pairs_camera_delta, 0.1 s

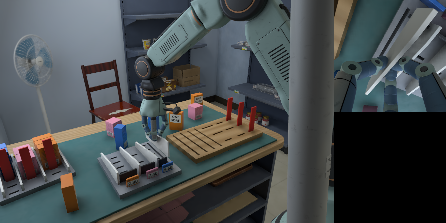R -43 91 860, 4 93 37, -85 23 -47, 0, tips 0 -11 146, 5 4 144, -5 4 146. Base. Camera 1378, -3 -92 -40

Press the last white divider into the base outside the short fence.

position x=+4 y=+5 z=+5 rotation rx=-0.9 ry=-0.7 rz=-0.5 grip=+33 thumb thumb_x=+1 thumb_y=+29 thumb_z=-19 index index_x=-30 index_y=-19 index_z=-28 middle middle_x=+28 middle_y=-21 middle_z=-29 | base forward=+0 left=+0 turn_left=+0.0
